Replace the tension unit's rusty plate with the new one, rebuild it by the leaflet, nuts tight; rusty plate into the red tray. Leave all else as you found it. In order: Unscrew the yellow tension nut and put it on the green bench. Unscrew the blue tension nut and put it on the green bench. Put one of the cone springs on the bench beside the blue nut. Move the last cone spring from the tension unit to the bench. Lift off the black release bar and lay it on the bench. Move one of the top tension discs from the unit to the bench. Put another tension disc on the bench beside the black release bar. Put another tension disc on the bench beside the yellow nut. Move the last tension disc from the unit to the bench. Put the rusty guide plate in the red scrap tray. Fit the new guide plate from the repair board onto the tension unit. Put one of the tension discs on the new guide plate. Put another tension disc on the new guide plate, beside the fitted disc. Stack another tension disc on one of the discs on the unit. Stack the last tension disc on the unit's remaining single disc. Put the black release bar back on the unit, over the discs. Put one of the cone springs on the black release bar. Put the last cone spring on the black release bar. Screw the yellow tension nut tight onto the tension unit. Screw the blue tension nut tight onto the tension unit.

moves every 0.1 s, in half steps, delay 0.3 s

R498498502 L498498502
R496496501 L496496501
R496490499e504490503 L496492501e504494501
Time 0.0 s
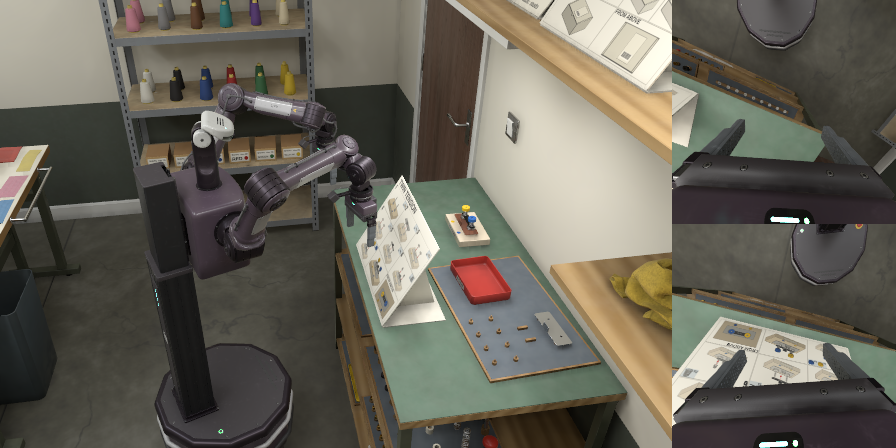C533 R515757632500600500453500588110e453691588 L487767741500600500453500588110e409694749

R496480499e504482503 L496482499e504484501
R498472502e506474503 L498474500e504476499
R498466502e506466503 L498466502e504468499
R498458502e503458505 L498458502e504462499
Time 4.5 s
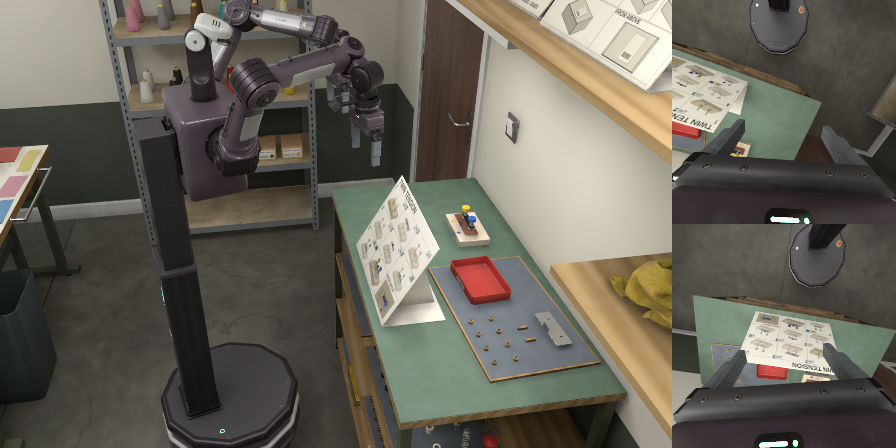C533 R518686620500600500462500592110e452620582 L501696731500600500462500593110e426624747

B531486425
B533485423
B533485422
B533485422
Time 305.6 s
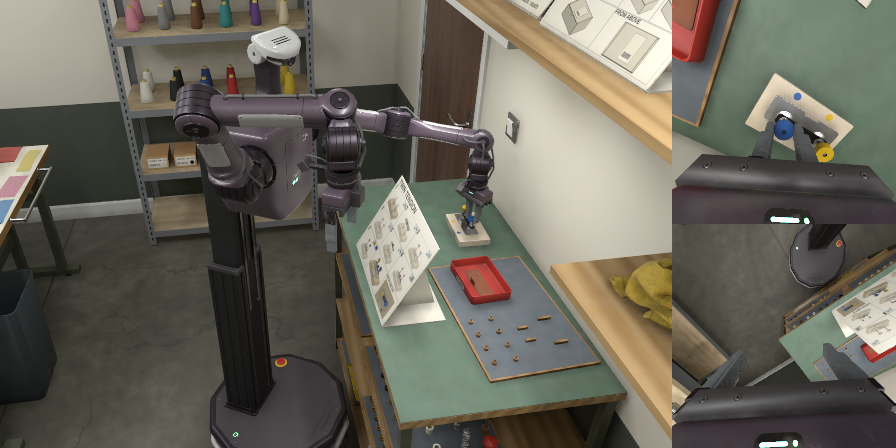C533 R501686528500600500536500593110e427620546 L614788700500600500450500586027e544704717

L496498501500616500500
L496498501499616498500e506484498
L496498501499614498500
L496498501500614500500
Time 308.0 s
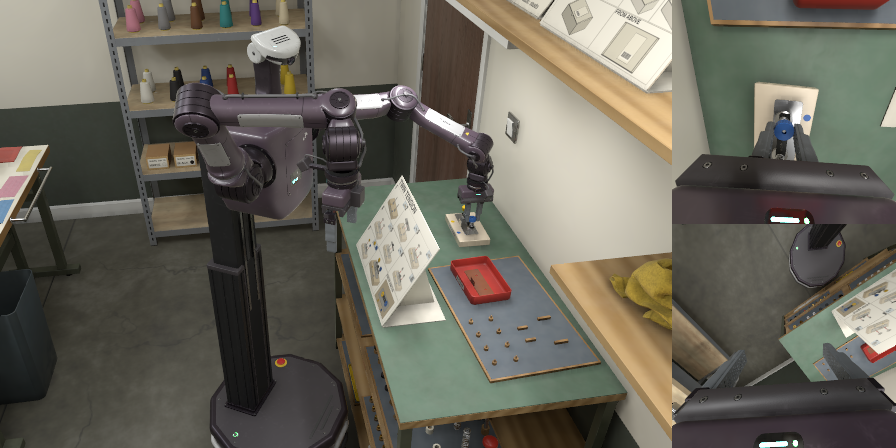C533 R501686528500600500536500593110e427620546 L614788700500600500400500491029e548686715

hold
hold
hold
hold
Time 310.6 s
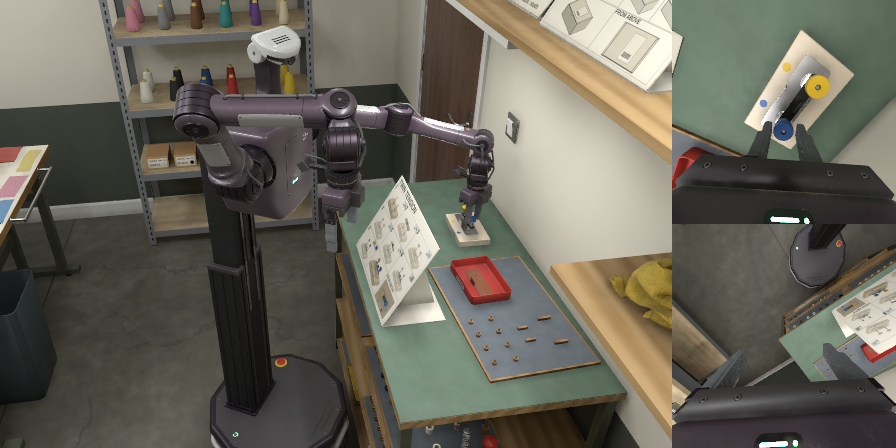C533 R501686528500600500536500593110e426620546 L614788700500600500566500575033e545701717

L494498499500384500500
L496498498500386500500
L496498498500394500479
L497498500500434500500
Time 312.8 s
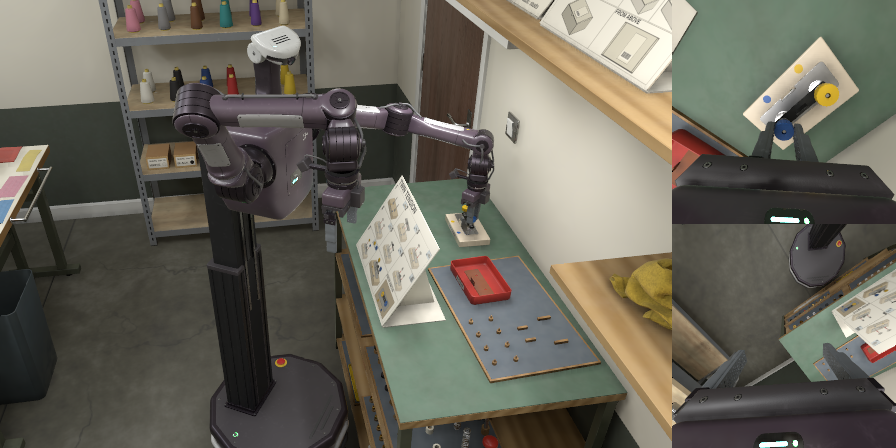C533 R501686527500600500536500593110e426620546 L614788700500600500573500568026e545700717

L498498501500602500500
L498498501500602500500
L498498501500602500500
L498498501500602500500
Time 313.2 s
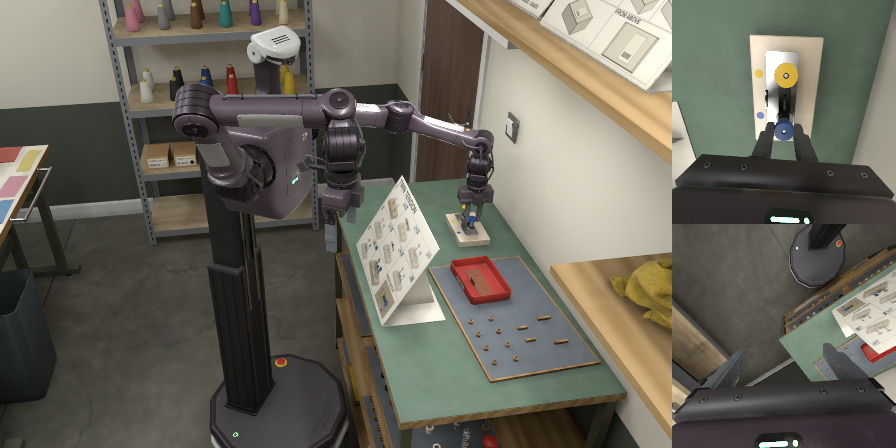C533 R501686527500600500536500593110e426620546 L614788700500600500599500487026e546698717

L498498501500602500500
L498498501502602499500
L498498501502602499500
L500498500500602500500
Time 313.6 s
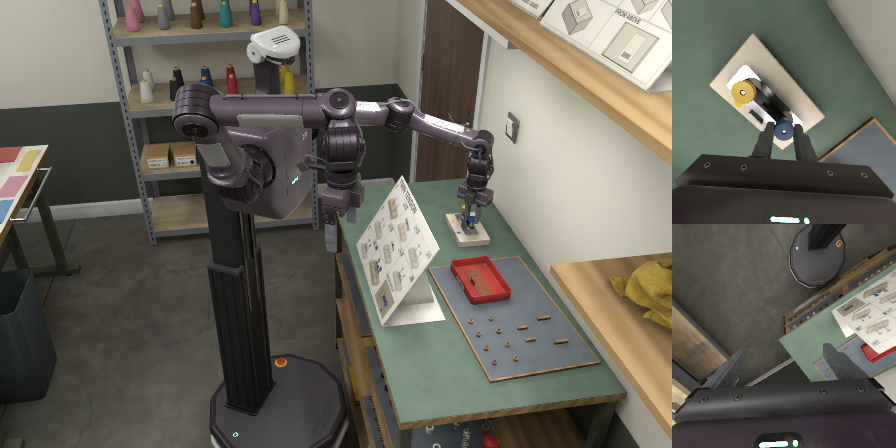C533 R501686528500600500536500593110e427620546 L614788700500600500569500428026e546696717

L500498500500602500500
L500498500499602498500e505478491
L500498500499604498500
L500498500500604500500
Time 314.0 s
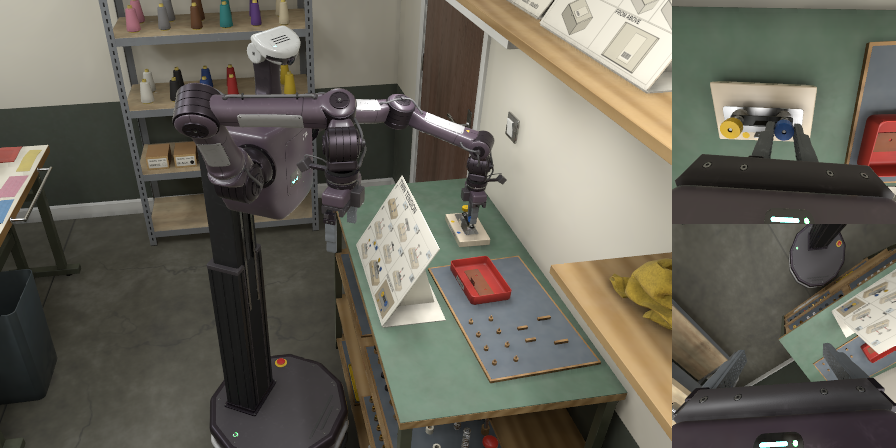C533 R501686528500600500536500593110e427620546 L614788700500600500498500400026e547693717

L499498498502602499500
L497498500499598498500
L497498500499574498500
L497498500500550500500
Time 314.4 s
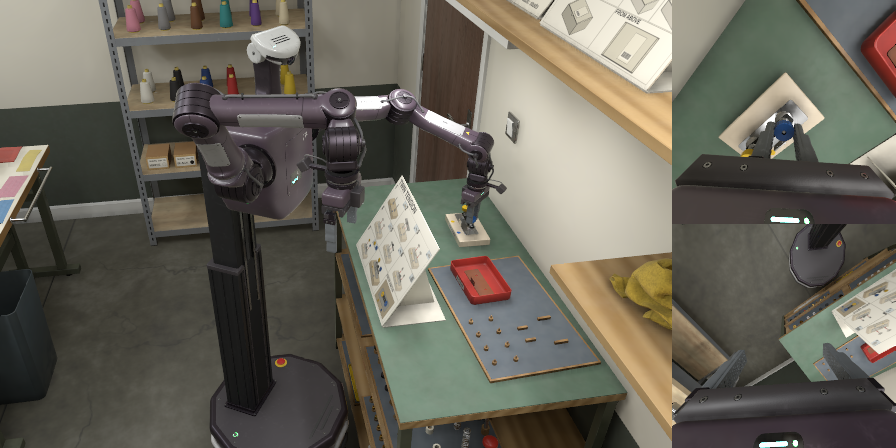C533 R501686528500600500536500593110e427620546 L614788700499600500422500438026e548688716

L498498501500540500500
L497498500500494500500
hold
hold
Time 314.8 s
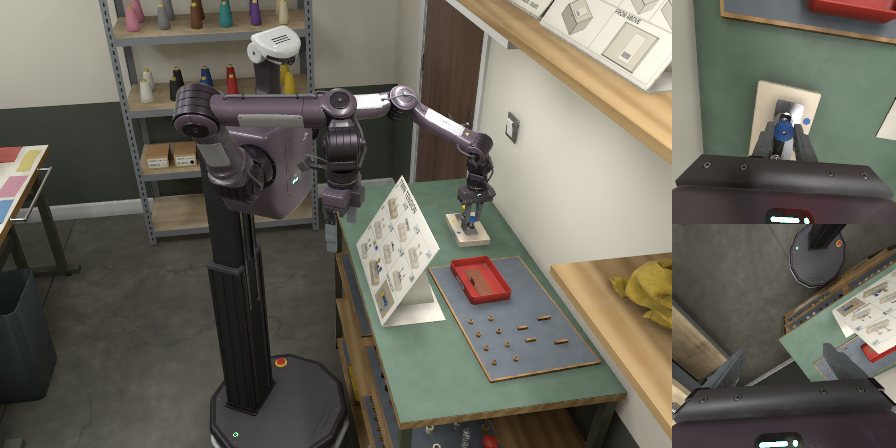C533 R501686528500600500536500593110e426620546 L614788700500600500402500479026e548686716

hold
hold
L496498501500520500500
L496498501500540500510
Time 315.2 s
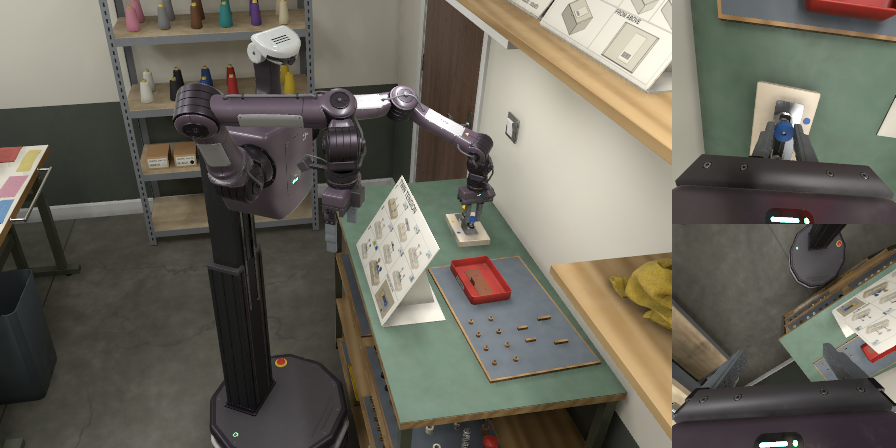C533 R501686528500600500536500593110e426620546 L614788700500600500403500478026e548686716

L497498500500532500500
L497498500500514500500
hold
hold
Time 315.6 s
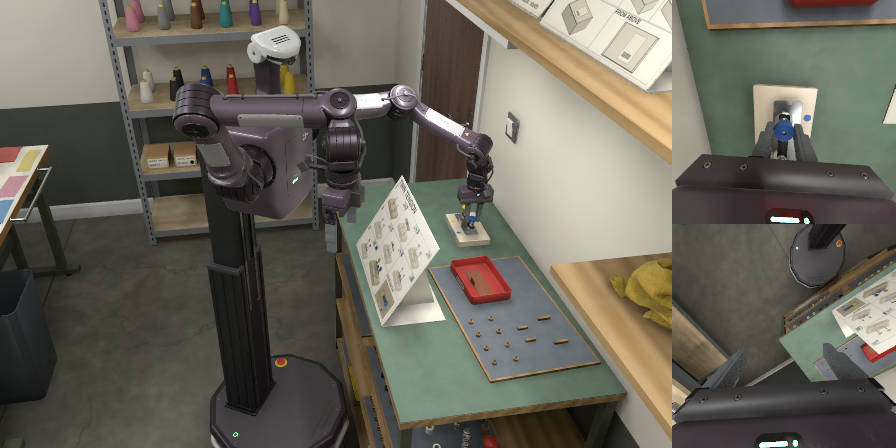C533 R501686528500600500536500593110e426620546 L614788700500600500400500495029e548686715

hold
L496476498
L494452499500500500524
L496428501
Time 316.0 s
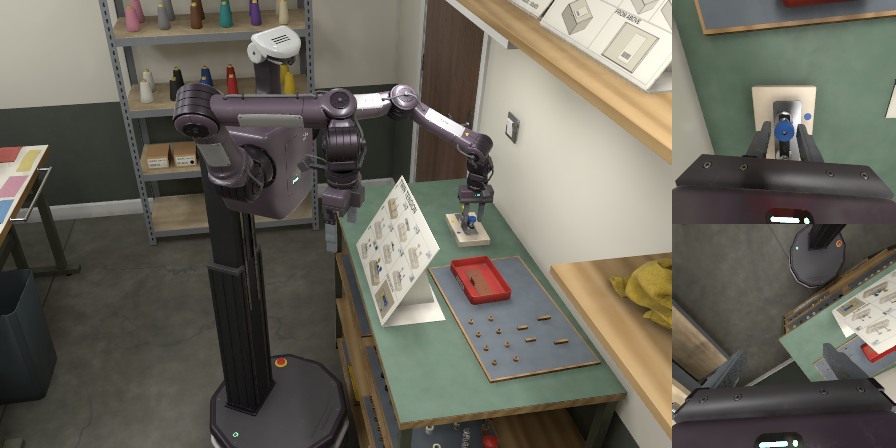C533 R501686528500600500536500593110e426620546 L614788700500600500400500497036e548685715

L490414500
L471412496
L447424492
L425452487
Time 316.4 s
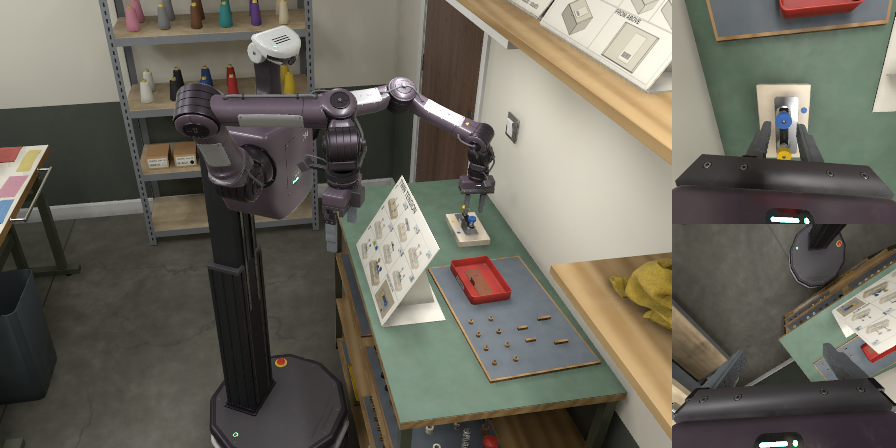C533 R501686528500600500536500593110e426620546 L614774700500600500400500497036e546678720

L410478486
L405492485
L408498485
L426500486
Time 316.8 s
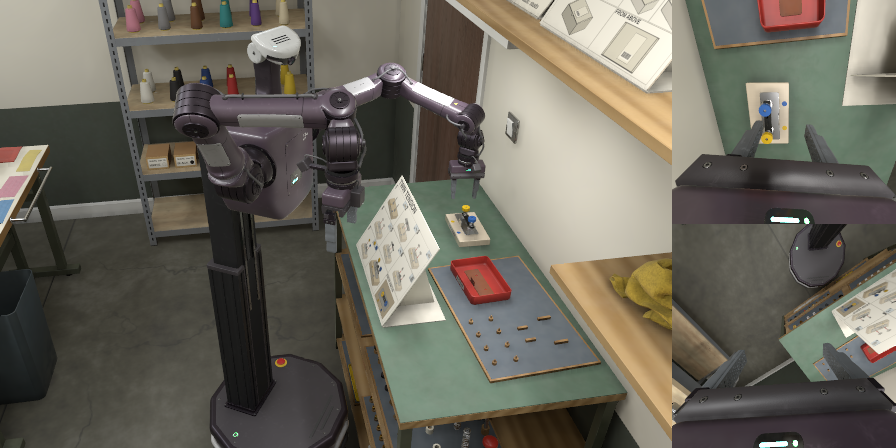C533 R501686528500600500536500593110e426620546 L599763697500600500400500497060e537672734

L450498489
L472500494
hold
hold
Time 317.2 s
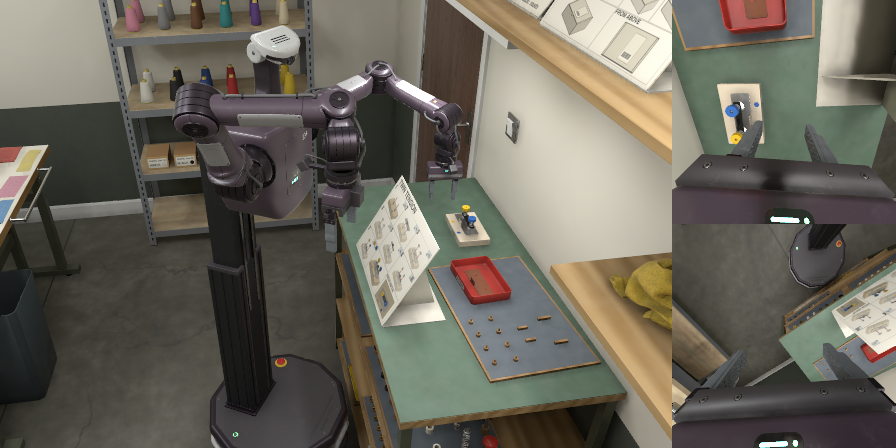C533 R501686528500600500536500593110e427620546 L583763695500600500400500497060e530674743

hold
hold
hold
hold
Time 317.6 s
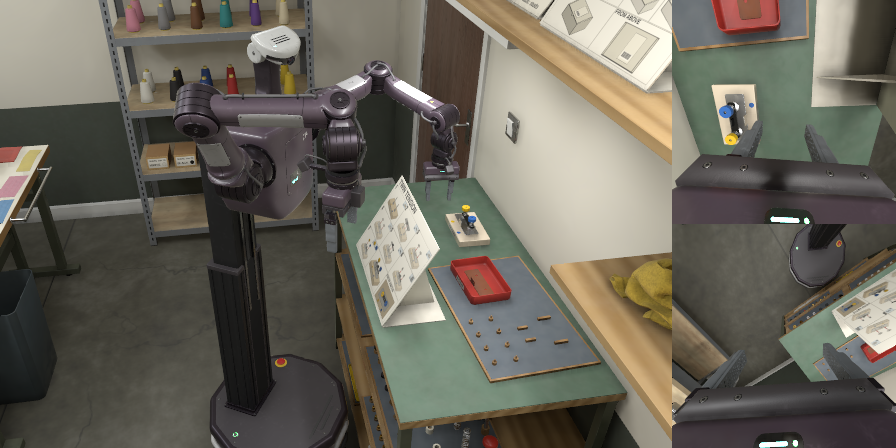C533 R501686528500600500536500593110e427620546 L582763694500600500400500497060e530674743

hold
hold
hold
hold
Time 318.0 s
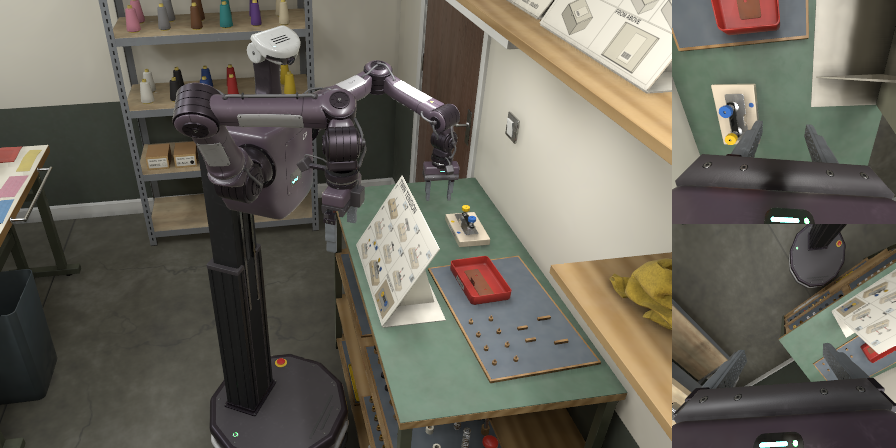C533 R501686528500600500536500593110e427620546 L582763694500600500400500497060e530674743

hold
hold
hold
hold
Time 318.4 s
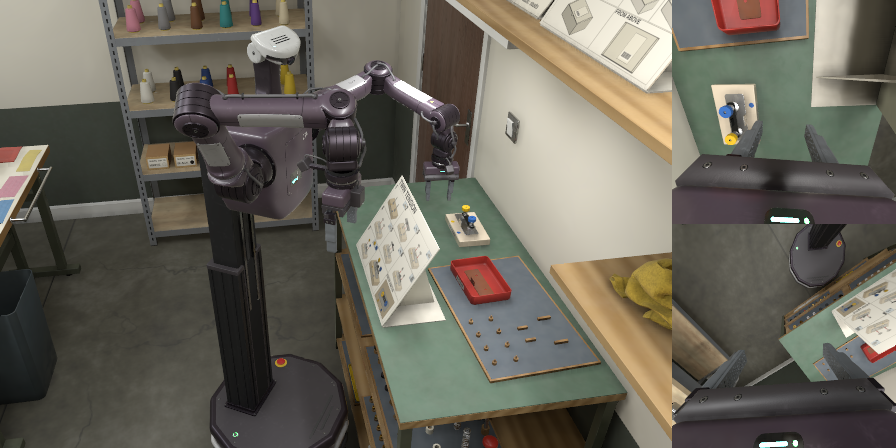C533 R501686528500600500536500593110e427620546 L582763694500600500400500497060e530674743

done
